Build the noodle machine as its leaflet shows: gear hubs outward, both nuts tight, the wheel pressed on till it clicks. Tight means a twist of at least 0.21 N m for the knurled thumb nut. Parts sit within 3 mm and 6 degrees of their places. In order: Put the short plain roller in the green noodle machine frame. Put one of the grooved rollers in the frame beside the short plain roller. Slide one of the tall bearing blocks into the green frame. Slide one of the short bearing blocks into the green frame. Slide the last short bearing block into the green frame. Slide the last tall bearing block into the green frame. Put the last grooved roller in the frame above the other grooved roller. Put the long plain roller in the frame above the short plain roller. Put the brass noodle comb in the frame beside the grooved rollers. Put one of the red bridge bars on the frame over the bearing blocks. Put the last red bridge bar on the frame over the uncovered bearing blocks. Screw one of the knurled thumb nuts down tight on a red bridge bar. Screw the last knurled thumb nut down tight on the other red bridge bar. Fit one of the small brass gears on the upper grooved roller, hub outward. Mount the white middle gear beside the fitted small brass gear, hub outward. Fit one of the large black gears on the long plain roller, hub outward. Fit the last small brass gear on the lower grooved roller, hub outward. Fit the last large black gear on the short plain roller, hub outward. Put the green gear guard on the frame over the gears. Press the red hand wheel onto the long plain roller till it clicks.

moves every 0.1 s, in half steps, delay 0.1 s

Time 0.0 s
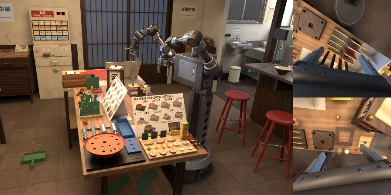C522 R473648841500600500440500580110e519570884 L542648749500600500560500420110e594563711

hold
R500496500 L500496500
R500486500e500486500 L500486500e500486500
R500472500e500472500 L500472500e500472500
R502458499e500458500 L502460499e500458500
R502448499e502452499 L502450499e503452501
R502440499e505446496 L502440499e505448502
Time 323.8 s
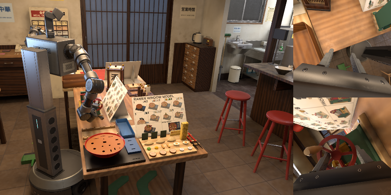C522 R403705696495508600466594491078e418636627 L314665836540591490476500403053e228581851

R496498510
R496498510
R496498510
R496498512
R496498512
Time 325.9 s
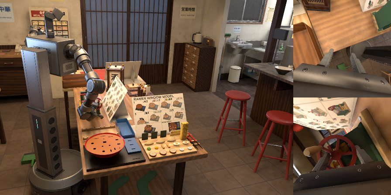C522 R401705700495507600466594492078e419637628 L314665835540591490476500403053e228581851

R500498504
hold
hold
hold
hold
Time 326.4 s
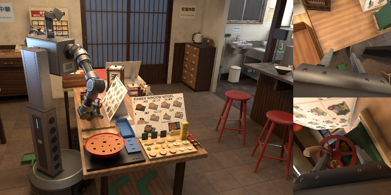C522 R401705699494508600466594491078e420636628 L313665835540591490476500403053e228581851

R503496503
R504496498
R505498496
R505498491
R505498491
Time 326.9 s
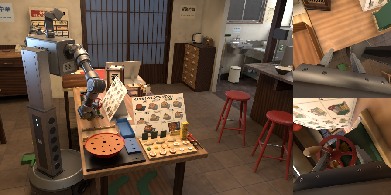C522 R401705699494508599466594491078e420636628 L313665836540591489476499403053e228581851

hold
L502500499
hold
hold
hold
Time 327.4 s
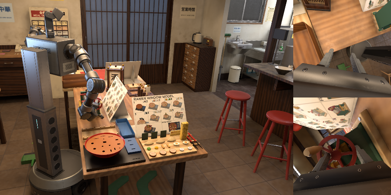C522 R401705699494508599466594490078e420636628 L314665836540591489476500403053e228581851

hold
R501498497
R502498499
hold
R501498502500504500510 L497500499
hold
L498500501
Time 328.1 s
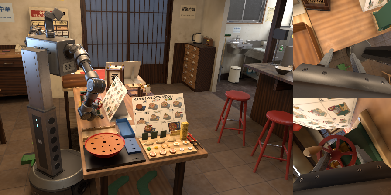C522 R401705699494508600467594491083e420636628 L314665836540591490476500403053e228581851

R500500500500502500500
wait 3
R499500498
R498500496
hold
hold
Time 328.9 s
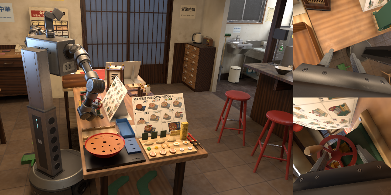C522 R401705699495508600466594491088e419636627 L313665836540591490476500403053e228581851

hold
R501498482
R502496462
R501496441
R504496431e459486469
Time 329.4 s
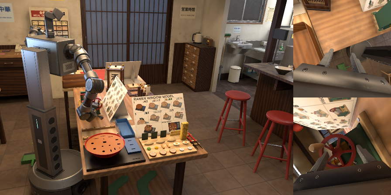C522 R402705693495508600467594491088e417635625 L314665836540591489476500403053e228581851

R502496426e446486464
R502494428e439484463
R501494441e444486469
R502496458e453488476
R502498480
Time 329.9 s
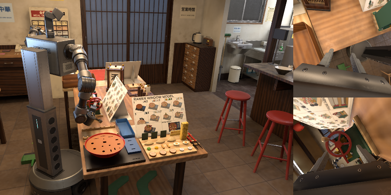C522 R402704678495508600466594491088e406632618 L313665836540591490476500403053e228581851

hold
R502500499
hold
hold
R492486501494498500500
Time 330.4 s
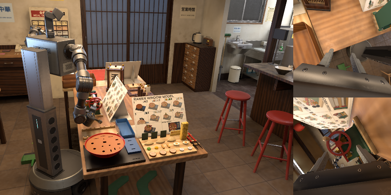C522 R403703676495508600466594491088e403631617 L314665836540591490476500403053e228581851

R484472504484494504522e580452515
R469454504471490508500e637428543
R461444501457488511500e664418573
R459420491444486512500e674402601
R465400484438484513500e662396619
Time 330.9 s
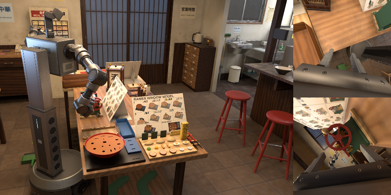C522 R396694677488528595463587469110e424619624 L314665836540591490476500403053e228581851

R482388482443486513500
R496388484453488511500
R506402489464492506500
R507416491474494504500e547438576
R504438494484496504500e523452549
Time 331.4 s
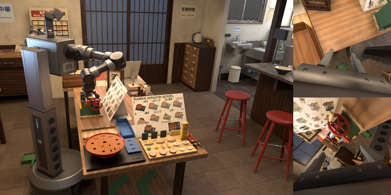C522 R394670673477564573462563433110e454598652 L314665836540591490476500403053e228581851

R501454497493498503500e517466530
R497476499e507484512
R497490499501500502500e501494502
hold
hold
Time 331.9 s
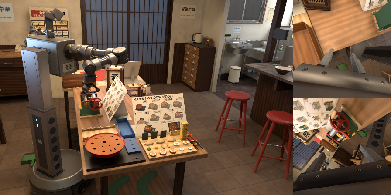C522 R394662672474568569461558428110e458590659 L313665836540591490476500403053e228581851

hold
R500500500500500500500
hold
hold
hold
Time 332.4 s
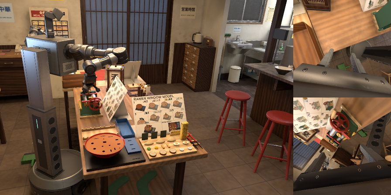C522 R394662672474568569461558428110e458590659 L313665836540591490476500403053e228581851

hold
hold
hold
hold
hold
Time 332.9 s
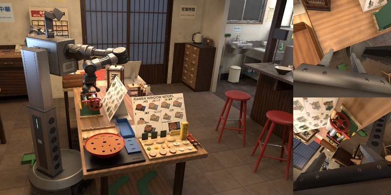C522 R395662672474568569461558428110e458590659 L314665836540591490476500403053e228581851

done
